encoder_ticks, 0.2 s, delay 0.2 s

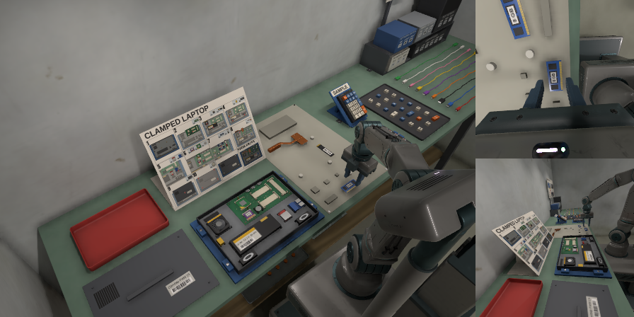R joints 38 -13 2 130 1 63 52, 287 -160 52, 0 0 -100, -100 -4 0, 39. Torso joints 296. Base. Camera -131 597 986, 58 -37 -73, -56 -83 -2
2481,1896,2075,3532,2055,2764,2634,39,296,0,0,2048

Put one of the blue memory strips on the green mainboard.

2479,1914,2079,3570,2050,2706,2643,39,296,0,0,2048
